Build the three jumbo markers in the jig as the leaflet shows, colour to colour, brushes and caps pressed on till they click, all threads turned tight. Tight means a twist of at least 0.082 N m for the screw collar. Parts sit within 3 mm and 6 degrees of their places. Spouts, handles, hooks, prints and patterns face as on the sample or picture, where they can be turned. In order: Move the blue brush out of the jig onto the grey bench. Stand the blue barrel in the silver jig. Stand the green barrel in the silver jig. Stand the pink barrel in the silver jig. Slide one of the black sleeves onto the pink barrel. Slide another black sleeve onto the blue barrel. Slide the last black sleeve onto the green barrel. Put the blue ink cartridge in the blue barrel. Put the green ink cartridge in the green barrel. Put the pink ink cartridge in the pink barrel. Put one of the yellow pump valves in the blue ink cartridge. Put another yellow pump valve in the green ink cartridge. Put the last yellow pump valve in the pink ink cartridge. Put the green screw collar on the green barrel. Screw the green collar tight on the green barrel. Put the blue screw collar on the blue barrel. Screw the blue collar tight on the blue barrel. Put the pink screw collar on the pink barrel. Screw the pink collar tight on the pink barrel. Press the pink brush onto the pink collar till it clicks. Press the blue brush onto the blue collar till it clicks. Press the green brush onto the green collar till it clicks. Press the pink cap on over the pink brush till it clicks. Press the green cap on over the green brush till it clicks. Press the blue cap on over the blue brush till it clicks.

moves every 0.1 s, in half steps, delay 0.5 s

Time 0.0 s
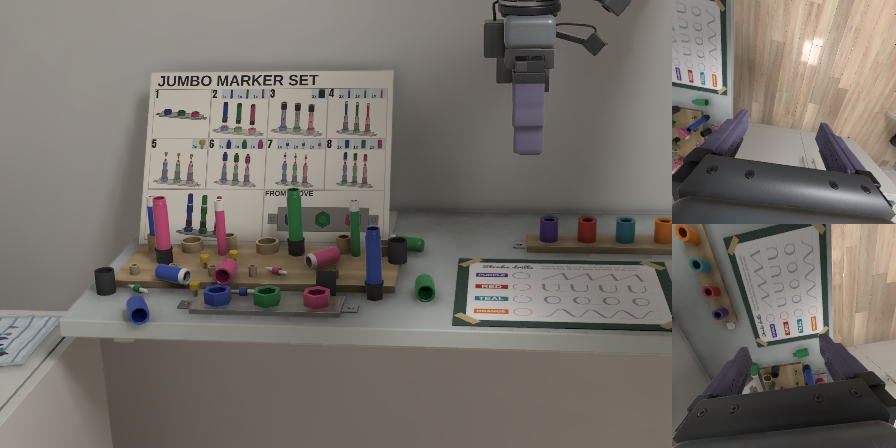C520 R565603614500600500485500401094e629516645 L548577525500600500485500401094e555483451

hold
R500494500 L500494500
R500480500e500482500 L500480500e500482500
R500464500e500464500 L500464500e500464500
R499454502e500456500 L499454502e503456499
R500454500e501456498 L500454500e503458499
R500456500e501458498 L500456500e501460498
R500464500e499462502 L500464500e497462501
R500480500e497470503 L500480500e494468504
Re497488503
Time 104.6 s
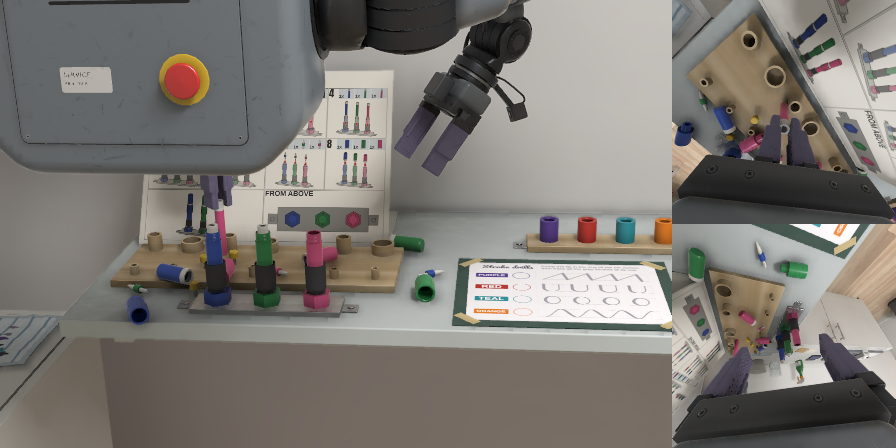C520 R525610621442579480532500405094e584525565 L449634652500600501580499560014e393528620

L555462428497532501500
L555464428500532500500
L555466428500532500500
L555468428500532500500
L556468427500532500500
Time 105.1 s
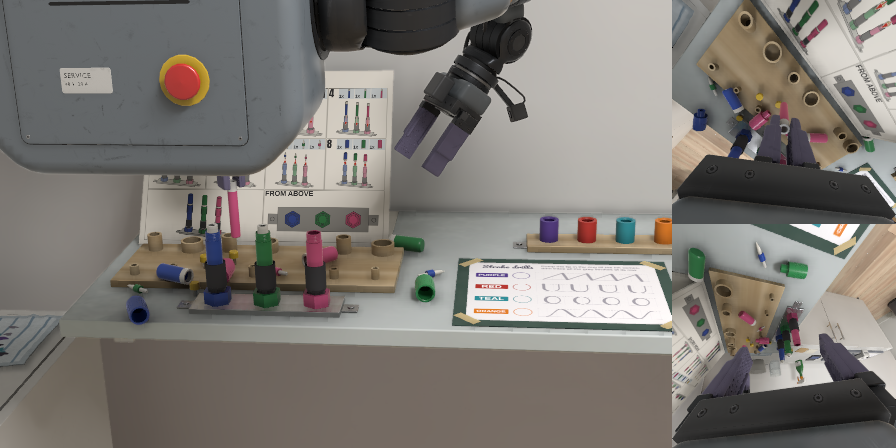C520 R525610621442579480532500405094e584525565 L457622642500600501589499546014e395519619

L556468427498532499500e552472482
L557470429498532499500
L553476432499530502500
L539490449500522500500
L521504472500512500500
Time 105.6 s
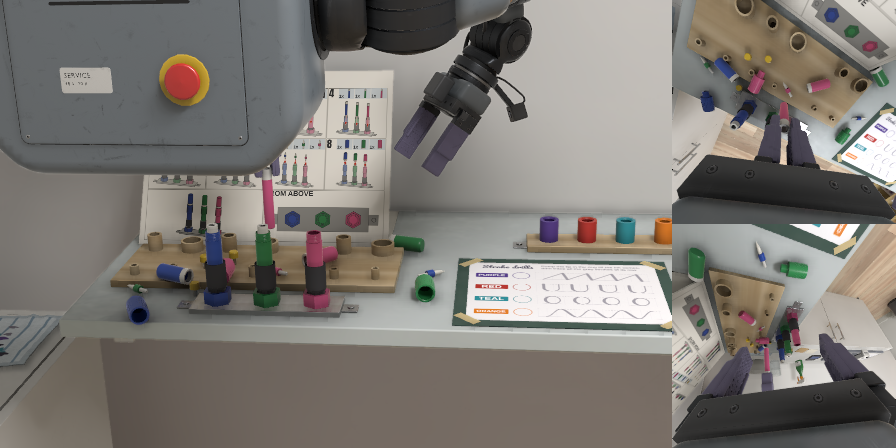C520 R525610621442579480532500405094e584525565 L473612622500600501599500516014e405512617

L508508488500506500500
hold
hold
hold
hold
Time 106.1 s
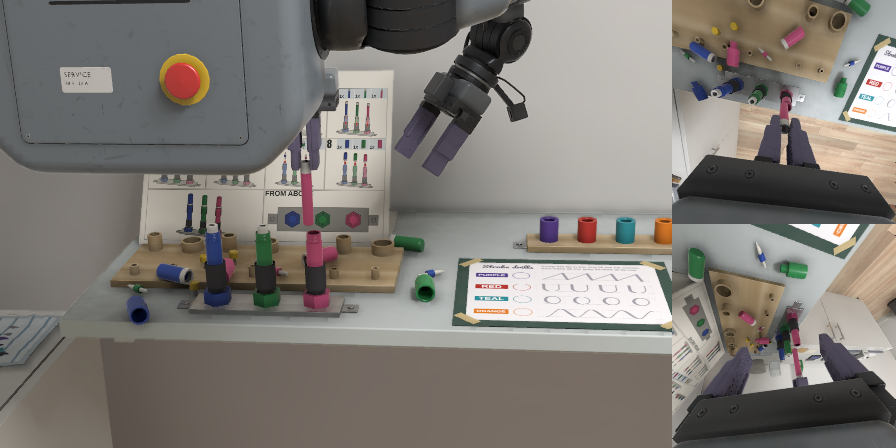C520 R525610621442579480532500405094e584525565 L486606604500600501599500490014e419506612

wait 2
L502508501
L502516501
L500526500
L500536500
L500548500
L500554500
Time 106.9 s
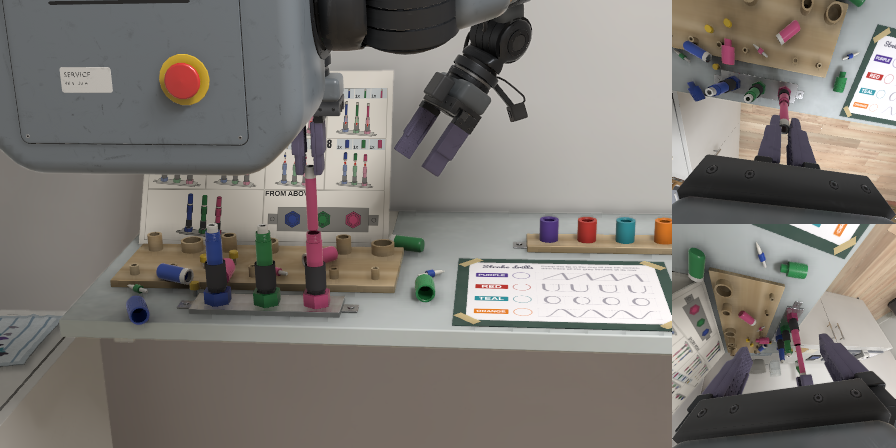C520 R525610621442579480532500405094e584525565 L488607602500600501599500486014e421507612

L499556502
L500554500
L500542500
L500526500
L500512500
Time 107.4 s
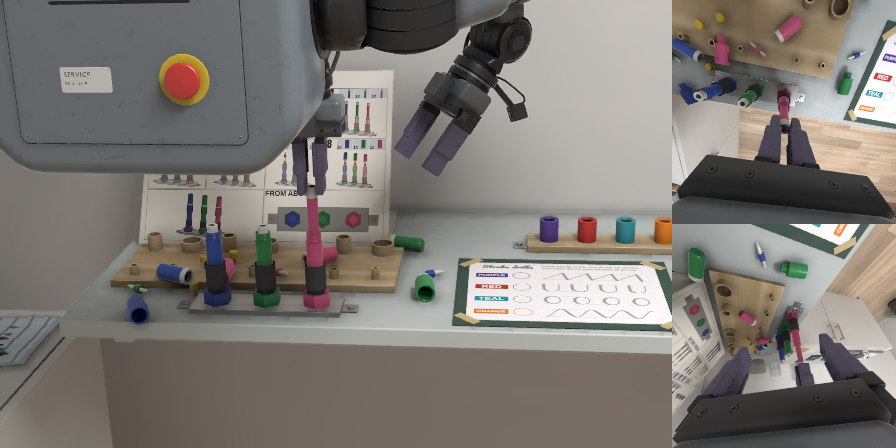C520 R525610621442579480532500405094e584525565 L488615602500600501599500486014e423512613

hold
L500500500
hold
L500500500500500500516
hold
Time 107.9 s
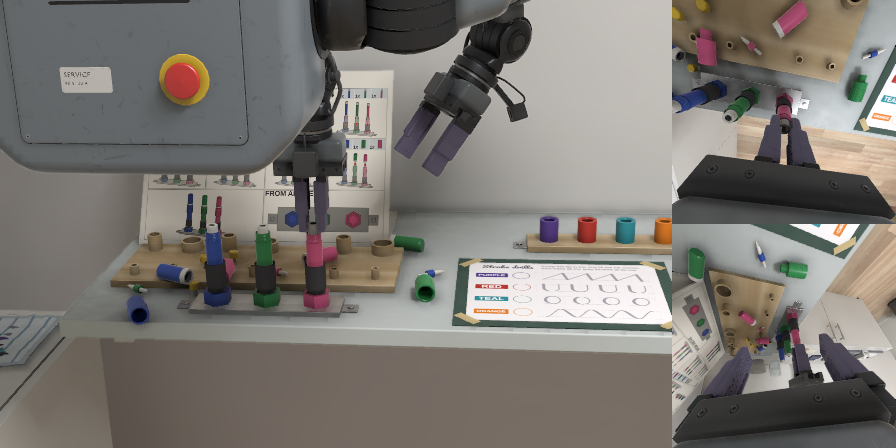C520 R525610621442579480532500405094e584525565 L488628602500600501599500486014e425521614

hold
hold
hold
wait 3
L500480500500500500491e500480496
L495460502500498500500
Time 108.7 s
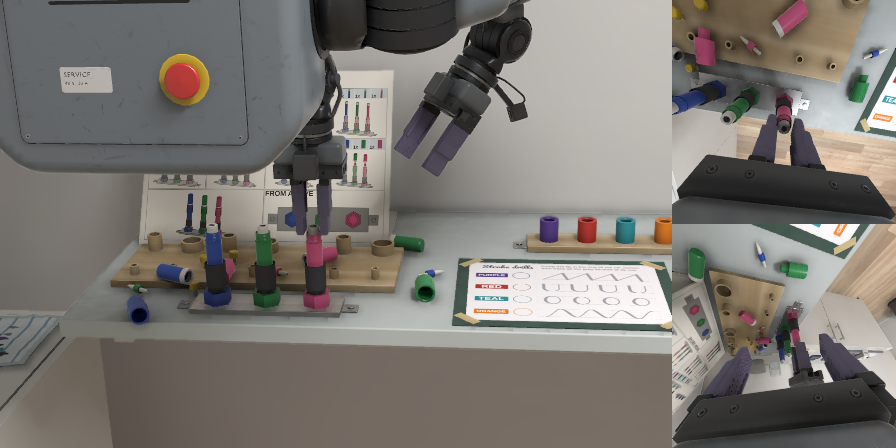C520 R525610621442579480532500405094e584525565 L488629602500600501599500486022e426521614

L461460513500494500500
L425470525499488502500
L406478532499484502500
L404486531500484500500
L403488530500484500500e404484507
L402492532499484502500e405484500
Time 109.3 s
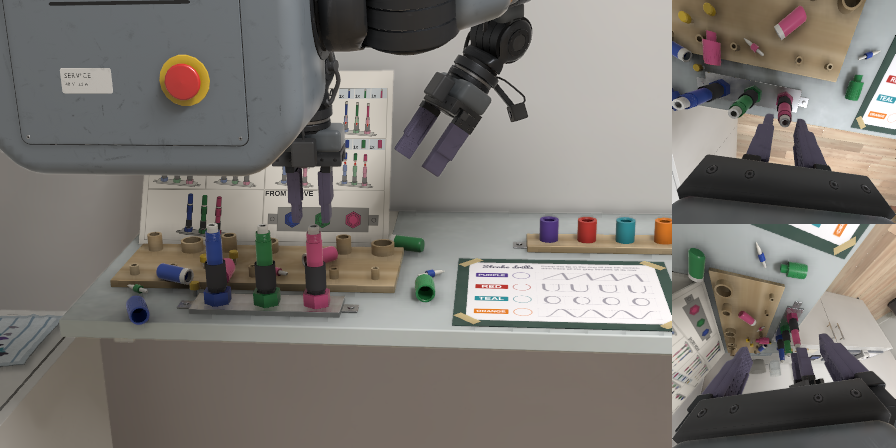C520 R525610621442579480532500405094e584525565 L487623602500600501599500487030e425517613

L404506531499484502500e410498498
L412528528500486500500e419512498
L435558521500490500500
L461584513500494500500
L482598505500496500500
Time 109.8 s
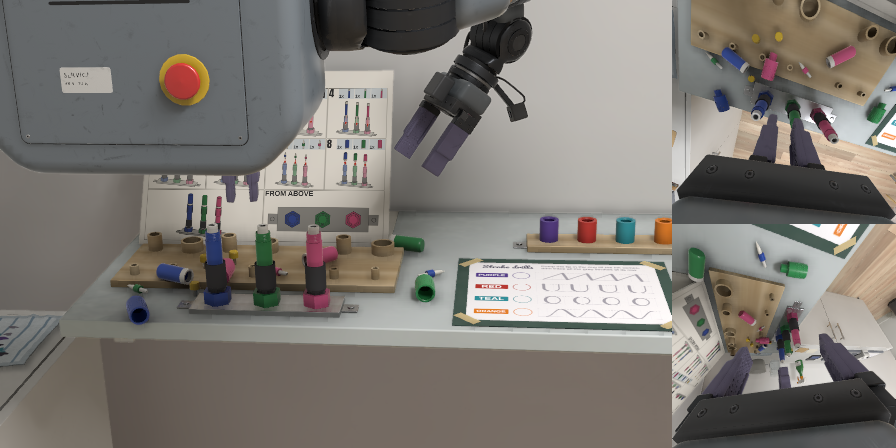C520 R525610621442579480532500405094e584525565 L460618611500600501600500502021e399512617

L496596500
L500578500e507572508
L500552500e498552504
L500524500e502526501
L500506500
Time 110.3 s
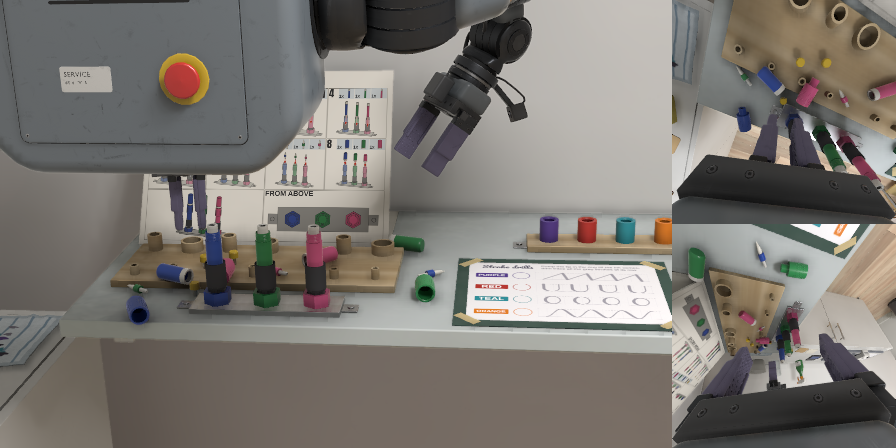C520 R525610621442579480532500405094e584525565 L442633617500600500599500512021e382519618

L500500500
hold
hold
hold
hold
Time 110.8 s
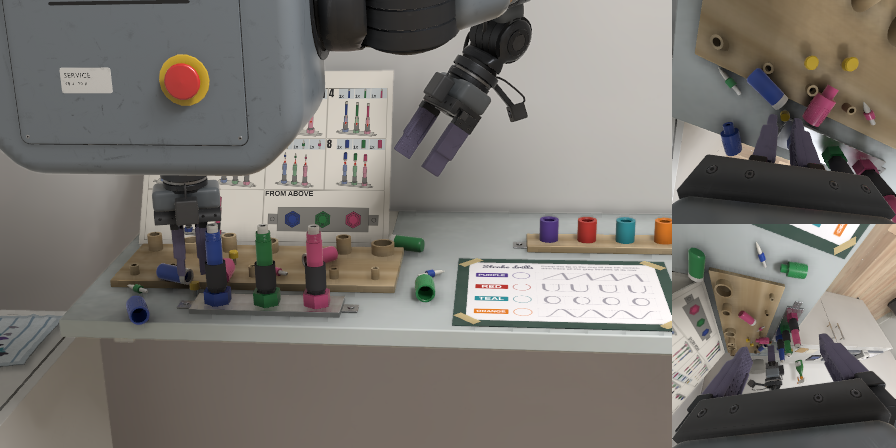C520 R525610621442579480532500405094e584525565 L442648617500600500599500512021e384534620

hold
L502512501
L501524503
L500528500
L500526500e498528499
L500516500
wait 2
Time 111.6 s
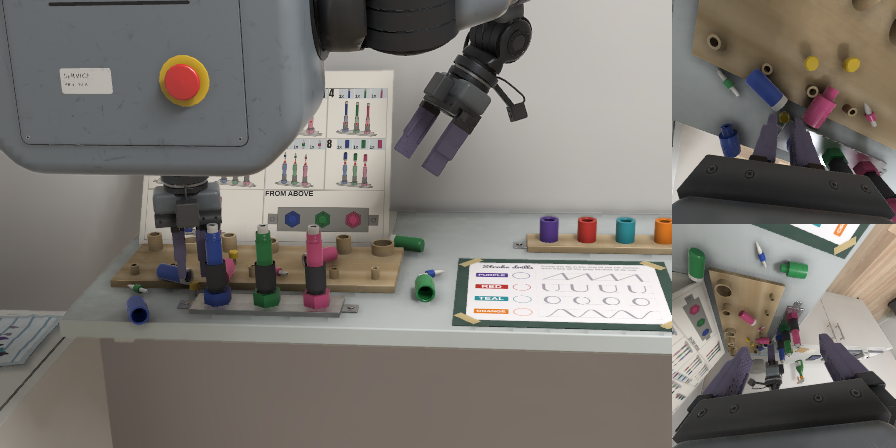C520 R525610621442579480532500405094e584525565 L442650617500600500599500512021e384534620

hold
L500500500500502500487
hold
hold
hold
hold
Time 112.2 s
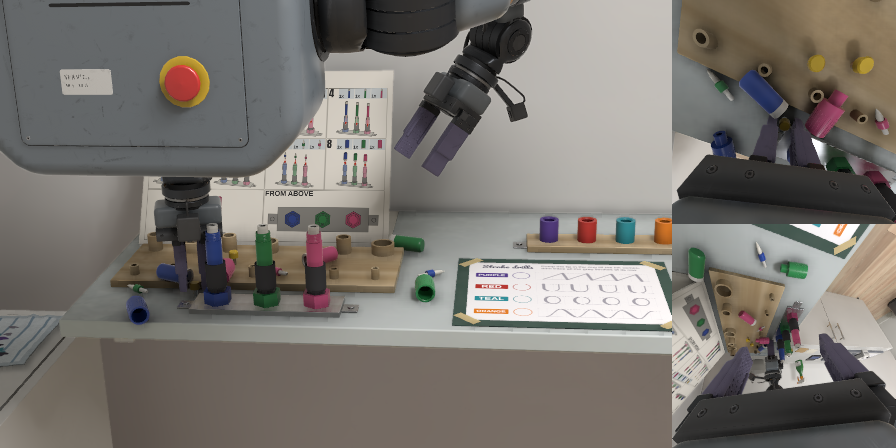C520 R525610621442579480532500405094e584525565 L442654617500600501599500512021e384539620

hold
hold
hold
L500480500
L500454500
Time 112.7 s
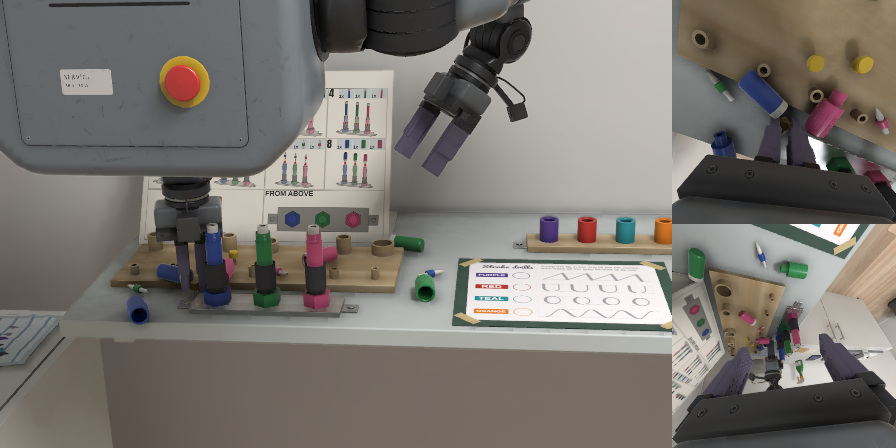C520 R525610621442579480532500405094e584525565 L442654617500600501599500511014e384539620

L502426501500498500500
L503408497500494500500
L513400486500480500500e496438494
L524404476500464500500
L533418467497452501500
L537434462497446501500
L532470469500454500500
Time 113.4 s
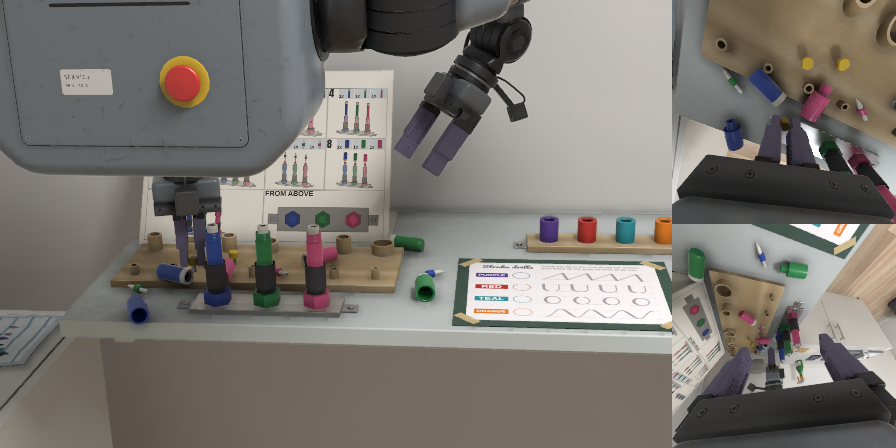C520 R525610621442579480532500405094e584525565 L443642617500600501599500513014e382533620

L522504477500466500500
L511512485498482499500
L503504497500494500500
hold
hold
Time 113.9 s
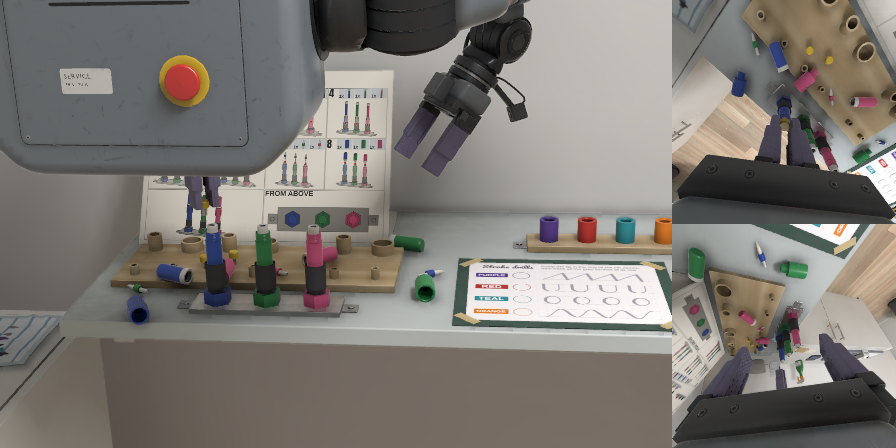C520 R525610621442579480532500405094e584525565 L449620610500600501589500546014e383520619

hold
hold
hold
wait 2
L500508500499500497500
L501514498
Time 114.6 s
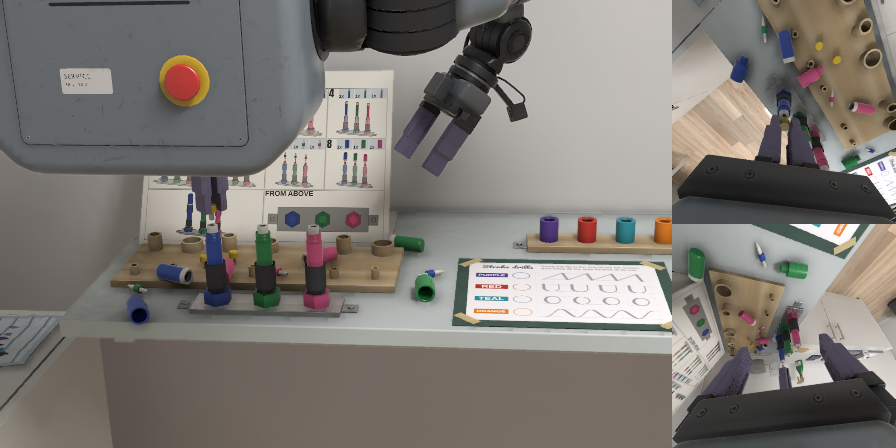C520 R525610621442579480532500405094e584525565 L452621607500600501580500560014e387522619

L501516498499500497500
L500514500
L497508501
hold
L500502500
hold
L500504500
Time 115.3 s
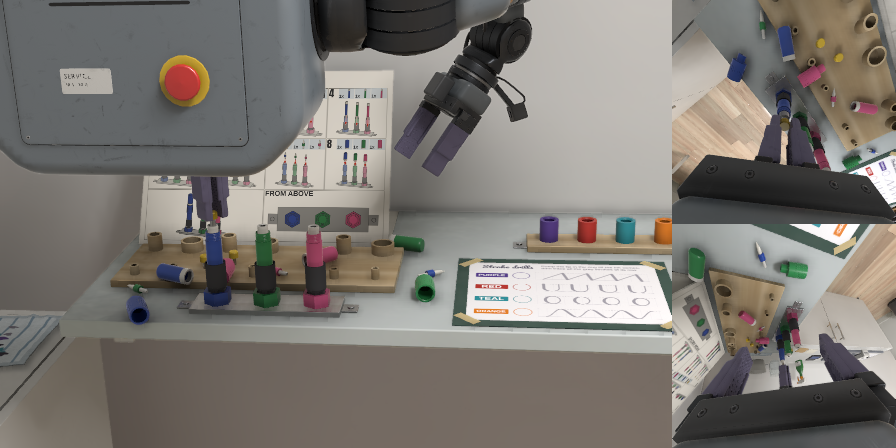C520 R525610621442579480532500405094e584525565 L452624606502600500580499560014e386524620

L498510499
L499516497e504502502
L499520497
L499520497
L496524494
L496526494
L496526494
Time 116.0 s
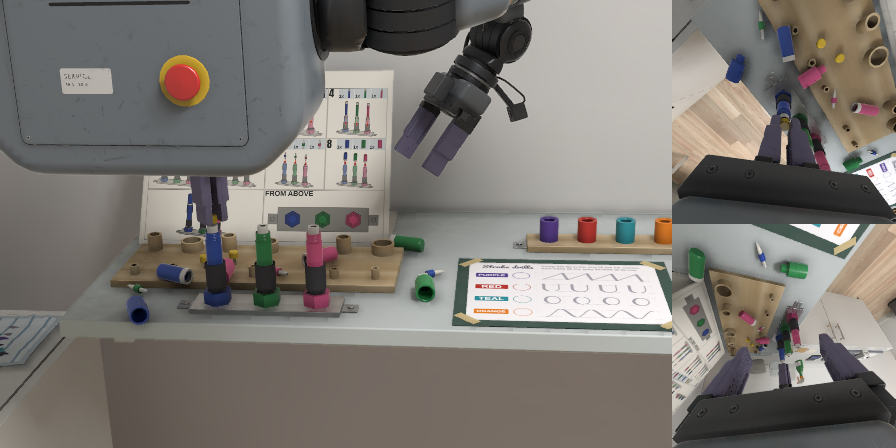C520 R525610621442579480532500405094e584525565 L452625607502600500580499560014e386525620

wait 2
L498520495
L497514497
L499508497
L499502497499500502516
L501500498
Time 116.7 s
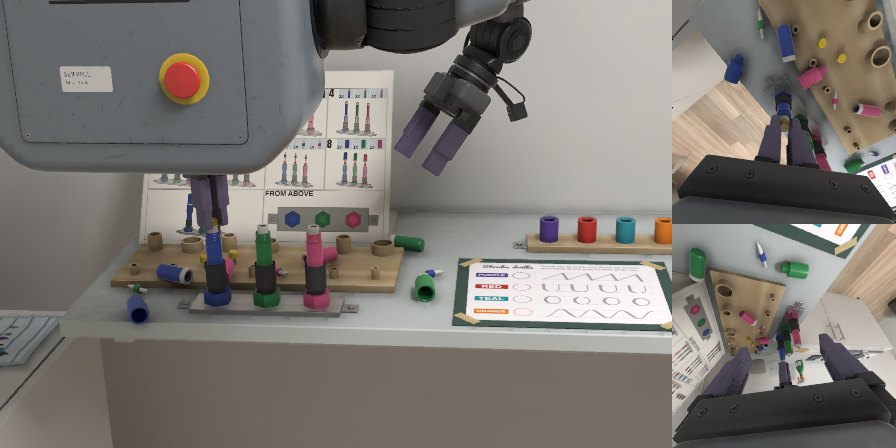C520 R525610621442579480532500405094e584525565 L452626607502600500580499560014e387525620

hold
hold
L500500500
hold
hold
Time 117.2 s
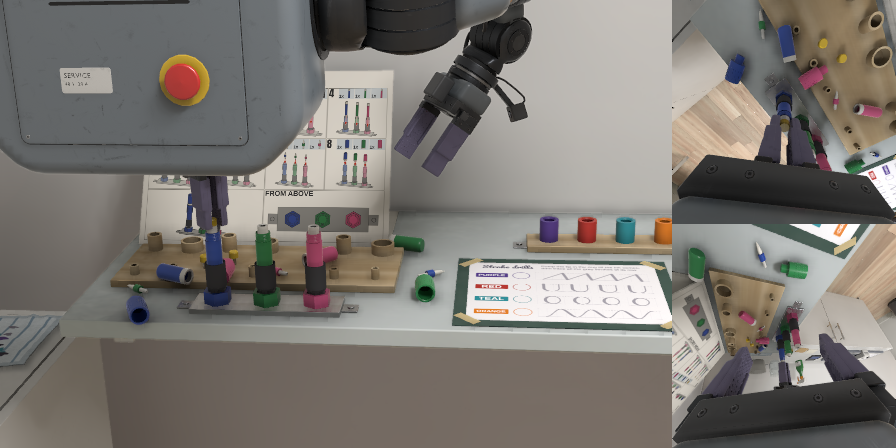C520 R525610621442579480532500405094e584525565 L452626606501600500580499560014e387525620

hold
L489492515
L481488533500504500500
L481504560500520500500
L493526578501540498500
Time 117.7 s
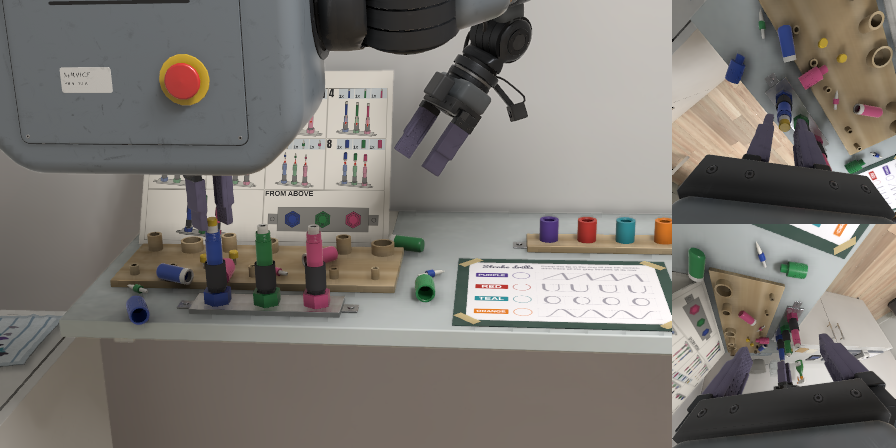C520 R525610621442579480532500405094e584525565 L452626606501600500580499560030e387525620

L506546582500554500500e518510504
L518558576502560501500
L524562573503562499500
L521560569502560501500
L516548556502548501500
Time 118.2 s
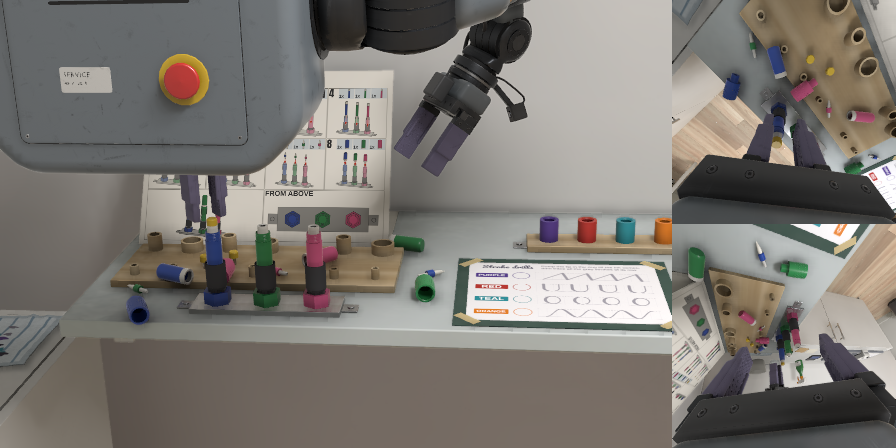C520 R525610621442579480532500405094e584525565 L449627616501600500586499550030e383524619

L513532539503534499500
L507516519503518499500
hold
hold
hold
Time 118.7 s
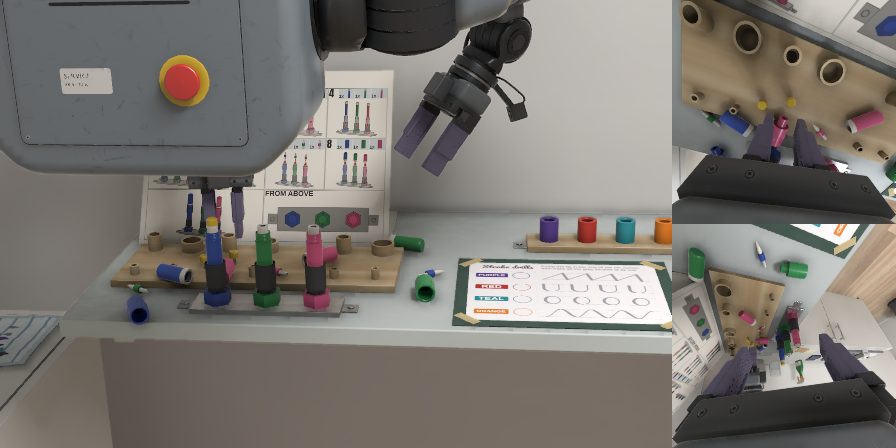C520 R525610621442579480532500405094e584525565 L453641635500600500600500501030e393530621

hold
hold
L499500502
hold
L500500500
hold
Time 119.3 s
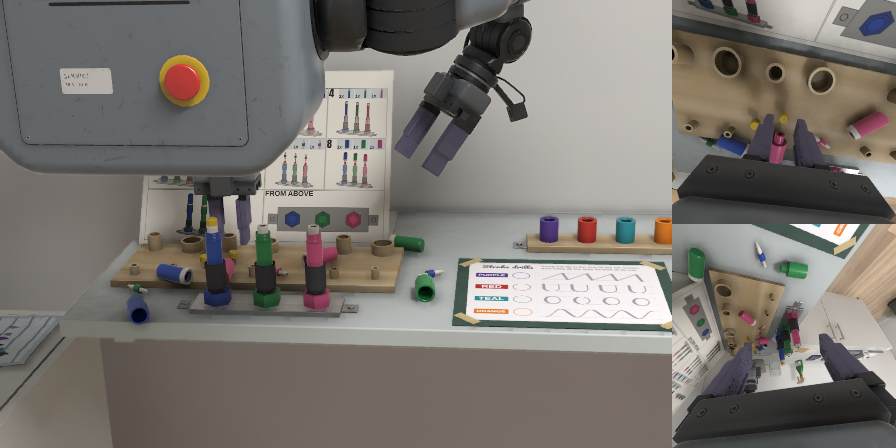C520 R525610621442579480532500405094e584525565 L455645640501600501599499485030e397532621

L500502500
L500512500
L500522500
L500526500
L500524500
L499516502
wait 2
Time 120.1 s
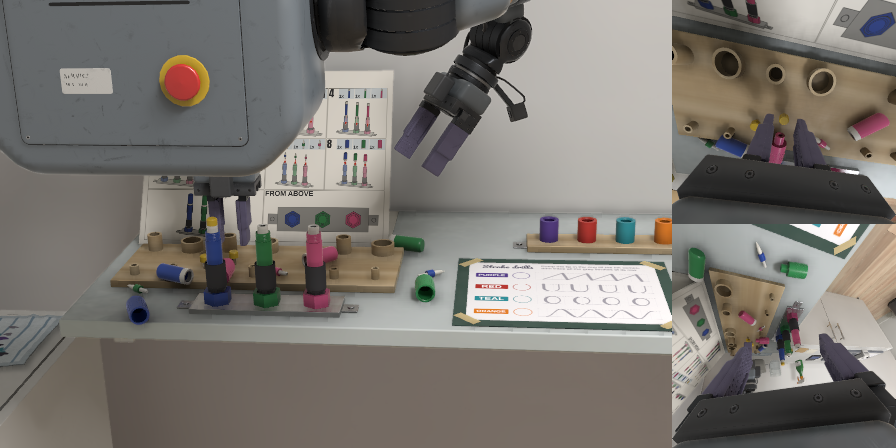C520 R525610621442579480532500405094e584525565 L455646641501600501599499486030e397533621

L499500497499498502478
hold
L500500500500500500500
hold
hold
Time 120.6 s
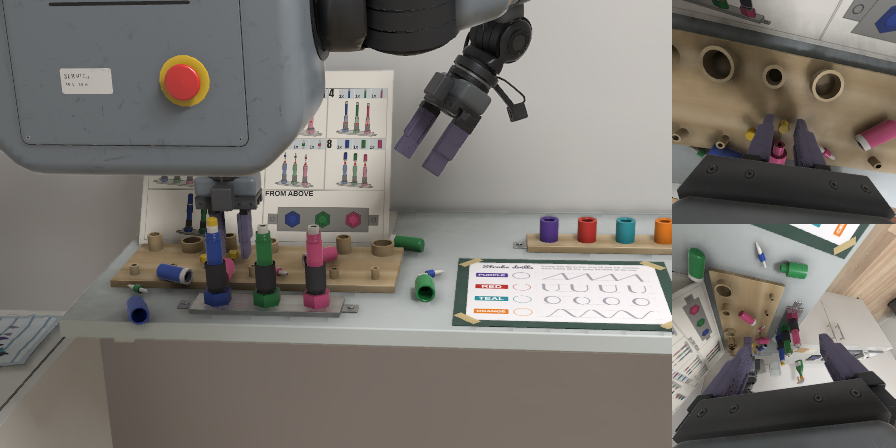C520 R525610621442579480532500405094e584525565 L455651641501600501599499486030e398537621

hold
hold
hold
hold
hold
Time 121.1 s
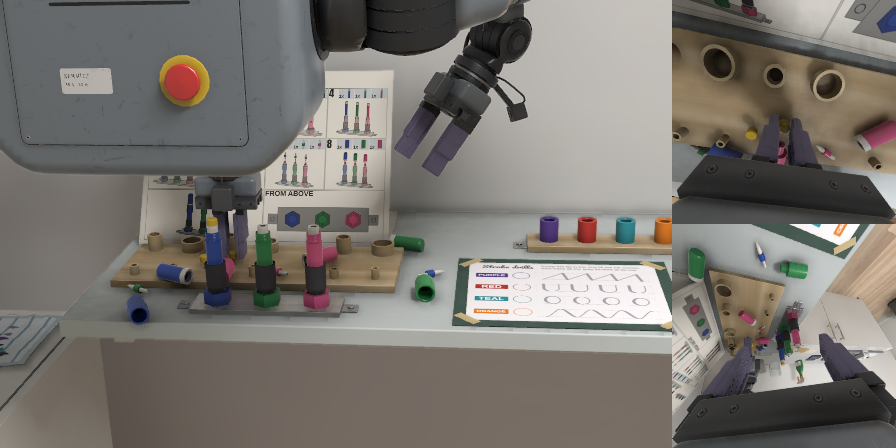C520 R525610621442579480532500405094e584525565 L455651641500600501599500486015e399537621

hold
L501482498
L504464491e496470500
L513446473e494458499
L522436448e499456497
L527432437
L528434434
L528436434
L530438430
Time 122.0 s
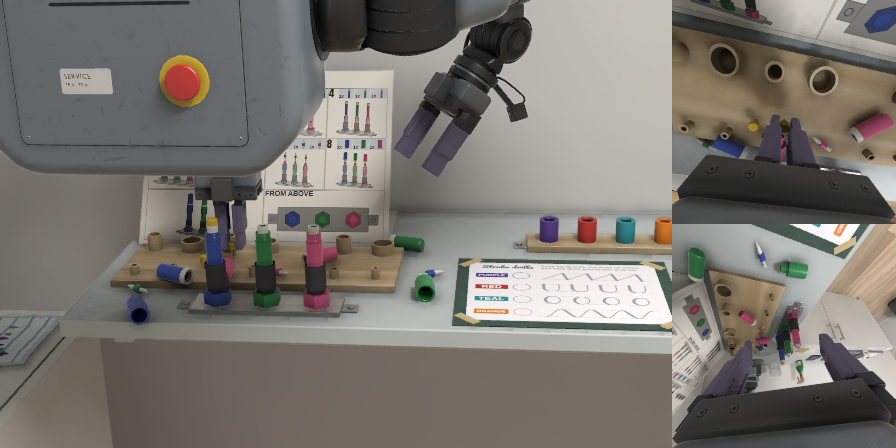C520 R525610621442579480532500405094e584525565 L455646639500600501599500486014e398534621

L531452424
L531468422
L527484437
L519494458
L510500478
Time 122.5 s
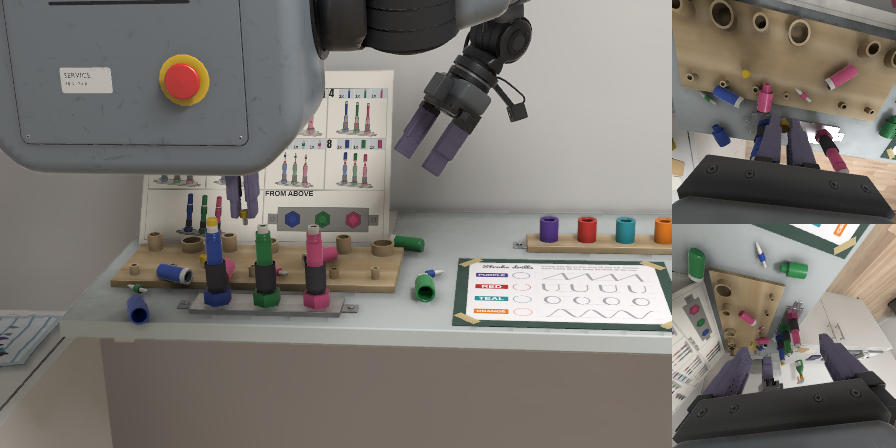C520 R525610621442579480532500405094e584525565 L463627621500600501599500486014e398522620

hold
hold
hold
hold
hold
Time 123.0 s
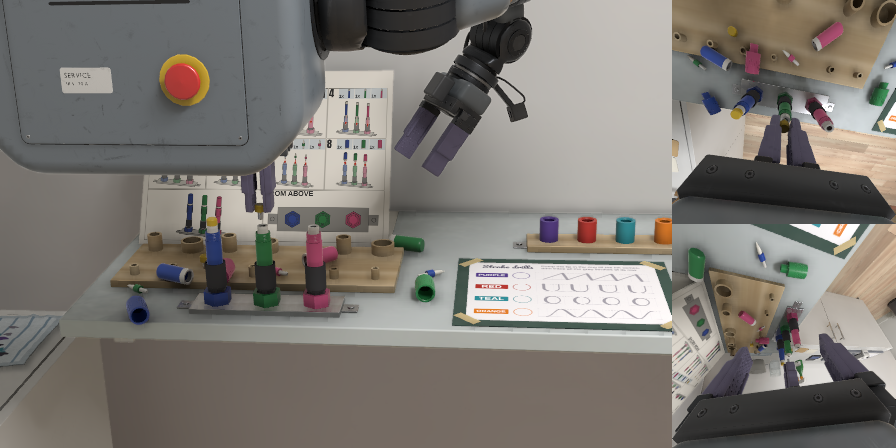C520 R525610621442579480532500405094e584525565 L469621606500600501599500486014e405519618

hold
L500508500496500500500
L500514500496502500500e502504501
L502516501
L502514501
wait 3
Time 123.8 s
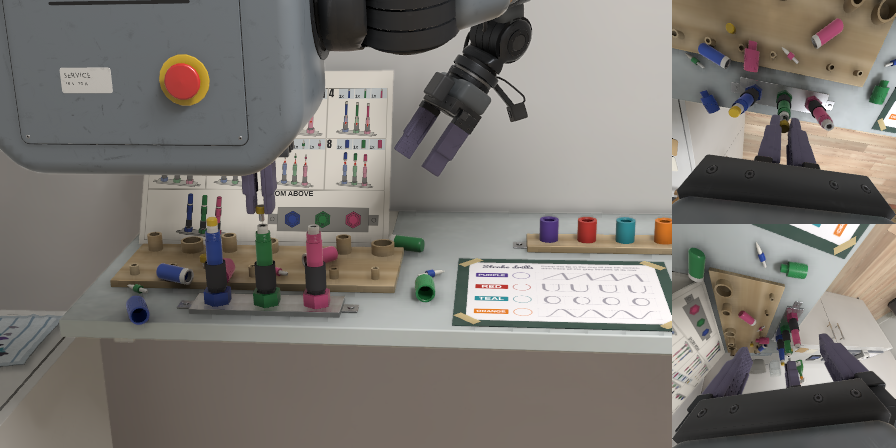C520 R525610621442579480532500405094e584525565 L470622605500600499599500486014e405519619

L500510500
L499516497
L499520497
L497520497
L496524494
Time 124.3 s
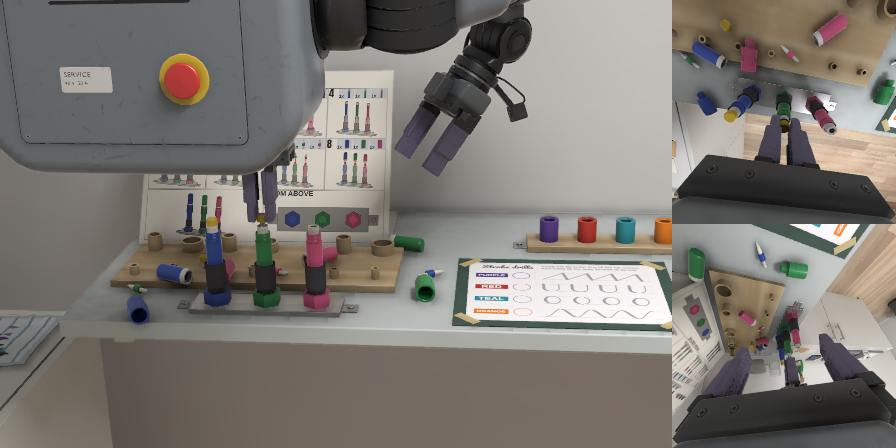C520 R525610621442579480532500405094e584525565 L470624605500600499599500485014e406520619

L495528491497500501500
hold
L496528494
hold
hold
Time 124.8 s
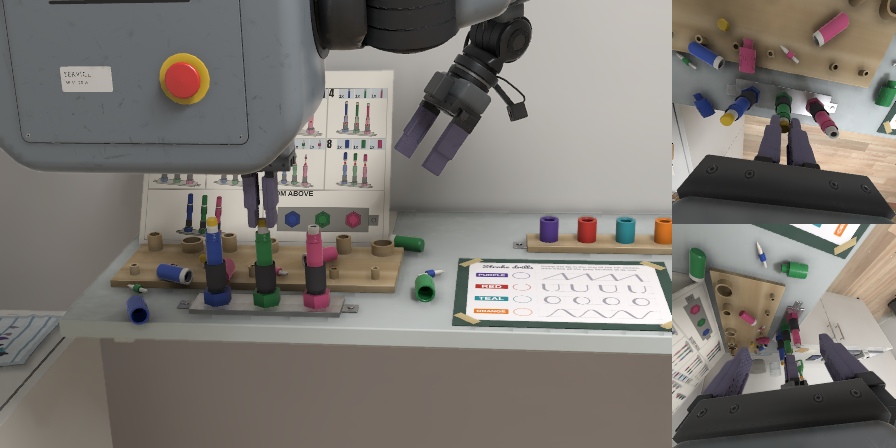C520 R525610621442579480532500405094e584525565 L470626605500600499599500485015e407522619

L496520494
L497514497
L499506497
L499502497500500500516
L500500500
L500500500
hold
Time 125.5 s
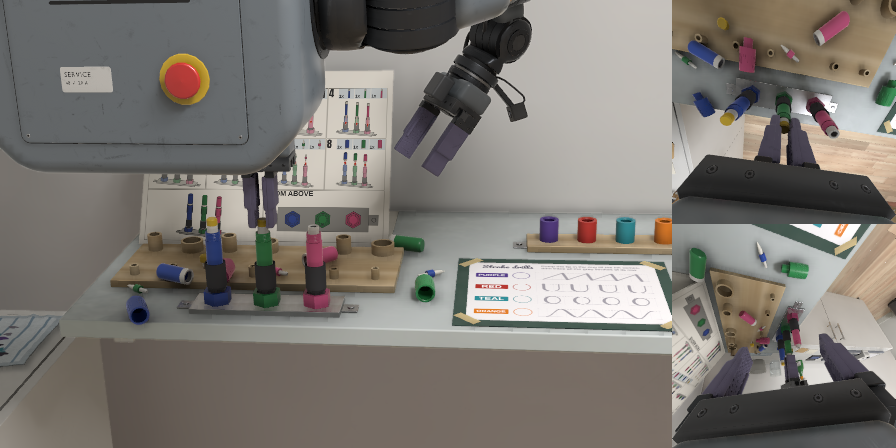C520 R525610621442579480532500405094e584525565 L470626605500600499599500485014e406522619

hold
hold
hold
hold
L503492517
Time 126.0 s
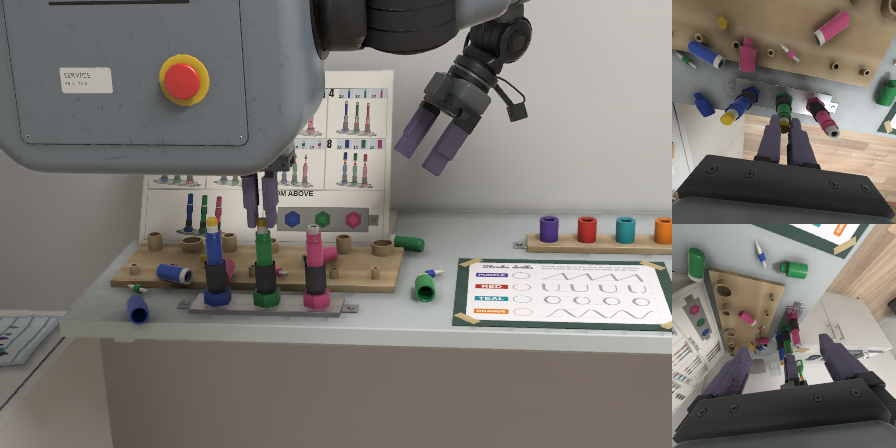C520 R525610621442579480532500405094e584525565 L470626605500600498599500485022e406522619

L503484537
L493482554500496500500
L476490562500492500500
L456514563502486501500
L441540561502482501500e454516505
L435554556502482501500e454526505
L435558556502484501500e452530504
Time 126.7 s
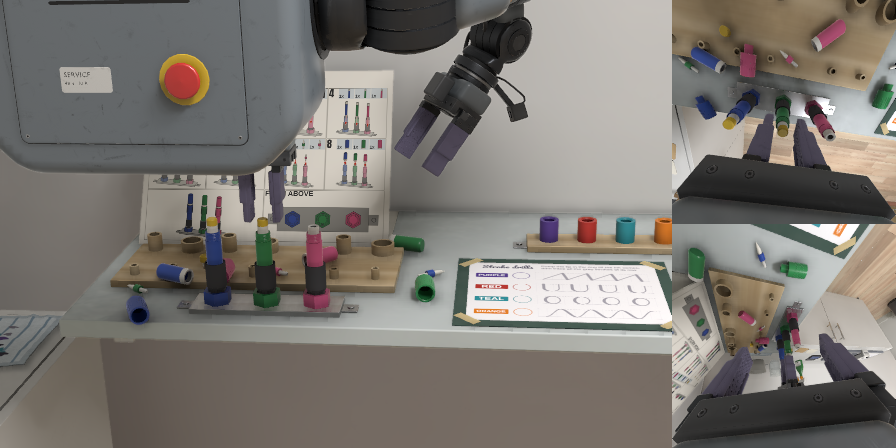C520 R525610621442579480532500405094e584525565 L470624608500600498599500485030e406521619

L438562553502484501500e459534503
L444560551503484499500e464532501
L456548537503488499500
L471532524500492500500
L487516514500496500500
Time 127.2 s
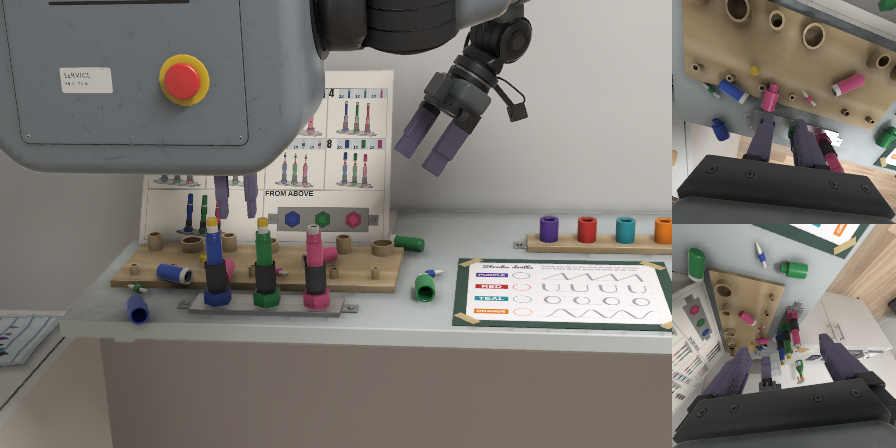C520 R525610621442579480532500405094e584525565 L460629624500600499600500497030e394524620

hold
hold
hold
hold
hold
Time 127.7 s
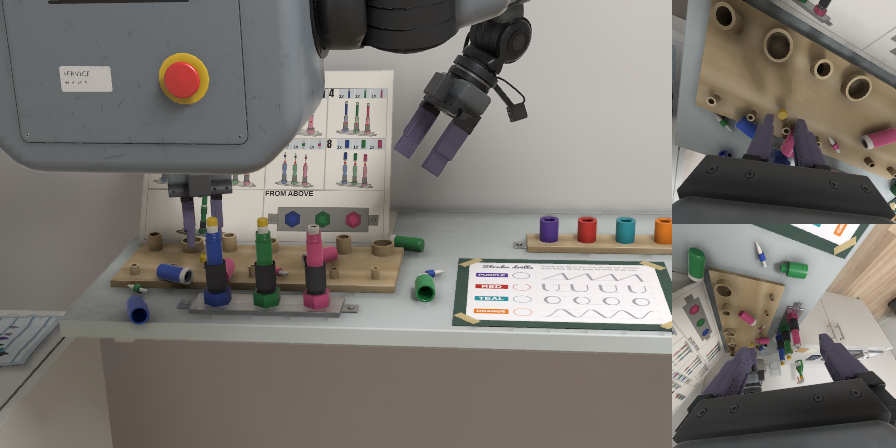C520 R525610621442579480532500405094e584525565 L445644636500600500599500511030e386532620

L501500498
hold
hold
hold
hold
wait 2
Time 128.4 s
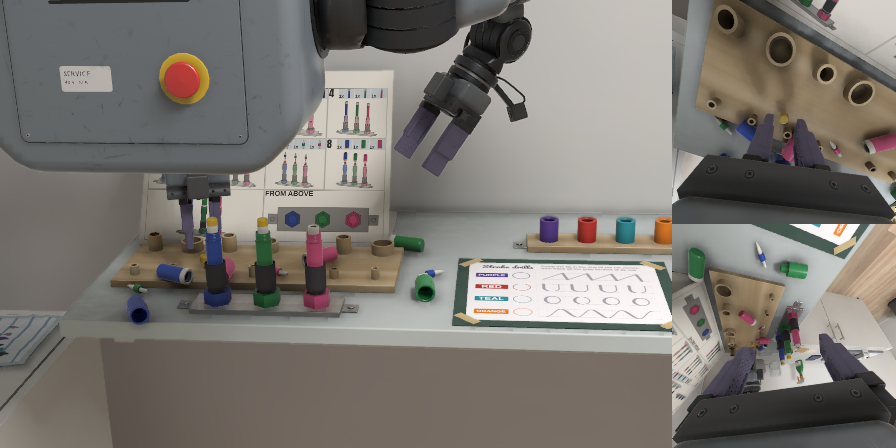C520 R525610621442579480532500405094e584525565 L444645637500600500599500512030e386532620

L499510502
L499522502502498501500
L500528500
L500526500
L499514502
hold
L500500500
L501500498501500498478
hold
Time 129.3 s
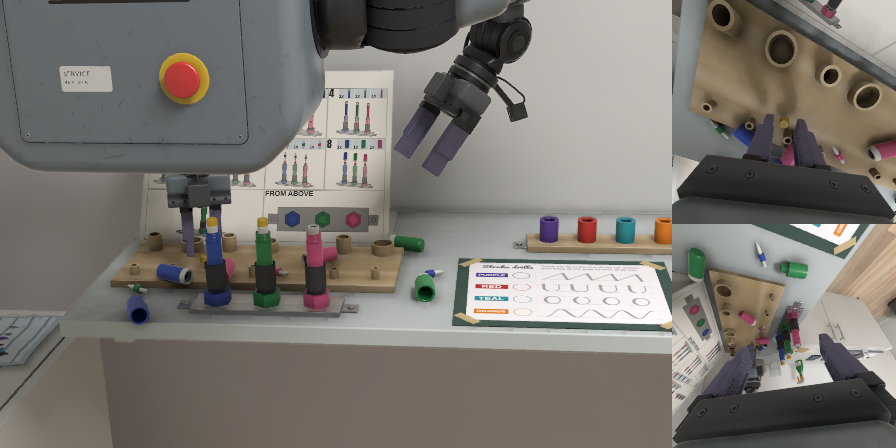C520 R525610621442579480532500405094e584525565 L444649637500600501599500512030e387535620

hold
hold
hold
hold
hold
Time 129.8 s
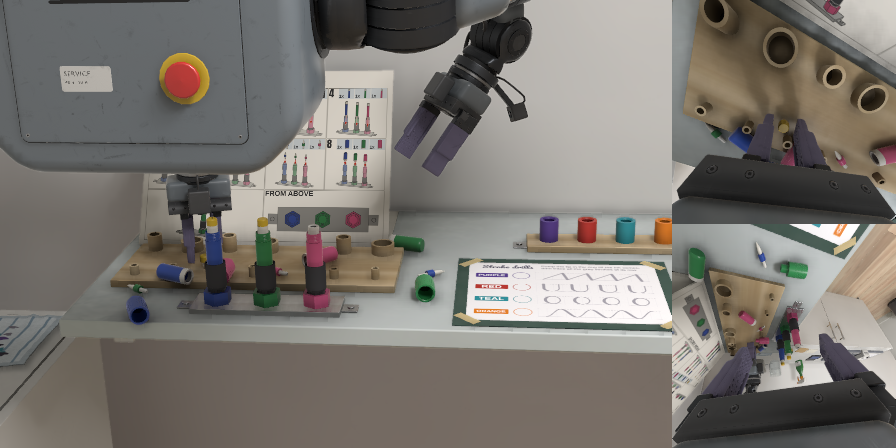C520 R525610621442579480532500405094e584525565 L444651638500600501599499512030e387536620

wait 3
L500498500
L503482497500502500500
L510464492500504500500
L533450476500510500500
L555444457499518502500
L566442447499522502500
L567444445500524500500e547462498
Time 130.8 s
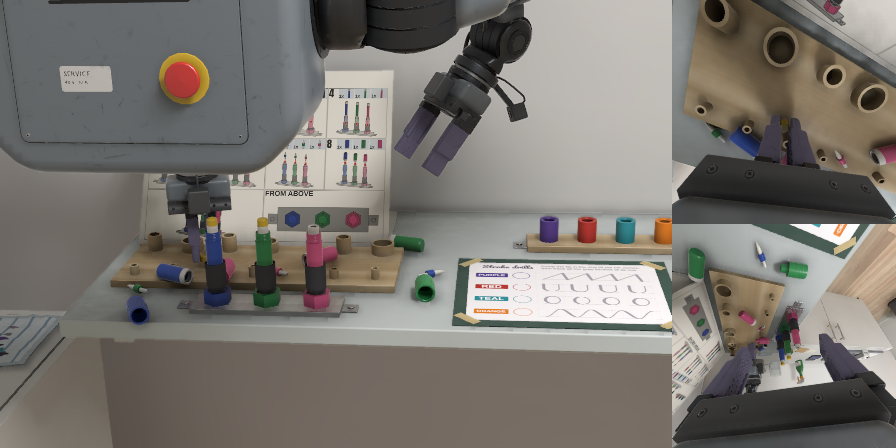C520 R525610621442579480532500405094e584525565 L444650637500600501599500512014e387536620

L567446445498524499500e555464495
L569446446498524499500e559466492
L572450445500524500500
L571458440500524500500
L575470438500524500500
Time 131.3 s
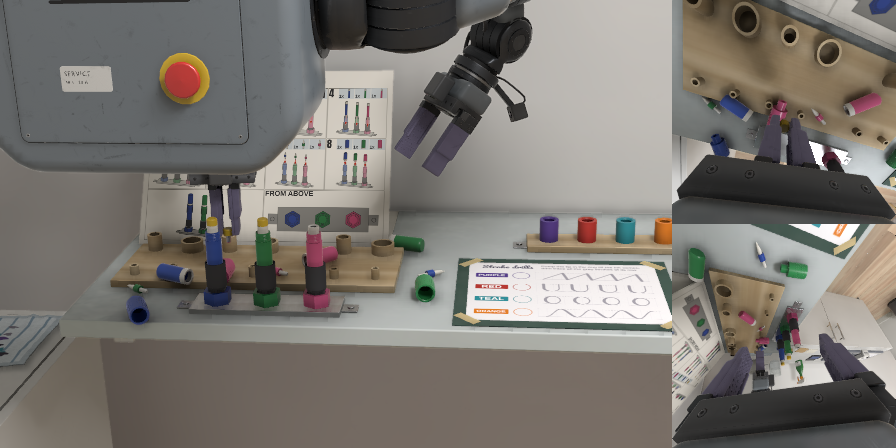C520 R525610621442579480532500405094e584525565 L457636627500600501600500498014e393528620

L573484441500524500500
L559492452500520500500
L542498466500514500500
L520500485500508500500
hold
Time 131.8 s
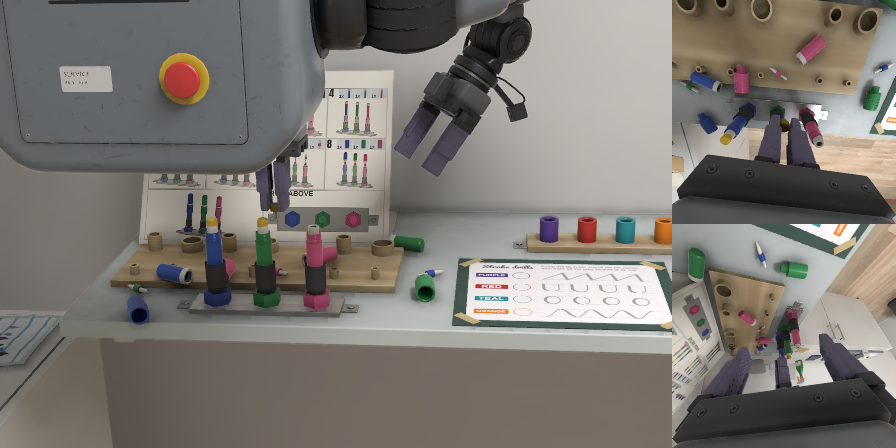C520 R525610621442579480532500405094e584525565 L476622611501600501597500474014e409519618

hold
hold
hold
hold
hold
